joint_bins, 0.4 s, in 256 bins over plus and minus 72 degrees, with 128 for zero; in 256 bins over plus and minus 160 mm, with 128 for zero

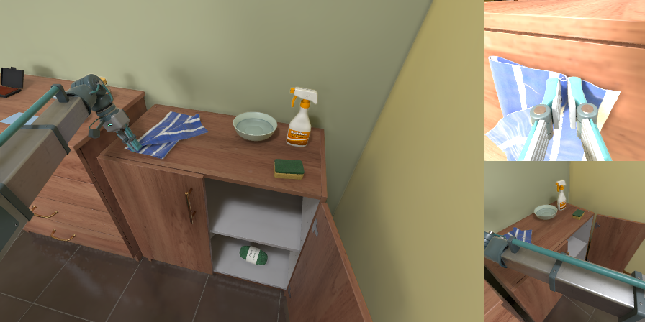R joints -16 93 160 128 -24 -99 13, 770 109 825, 1 -42 -91, -1 91 -42, 7. Torso joints 506. Base. Camera 180 -399 1360, 74 14 -65, 22 -98 3

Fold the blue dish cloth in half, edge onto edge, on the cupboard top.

127 131 130 131 128 124 128 12 128 128 128 128
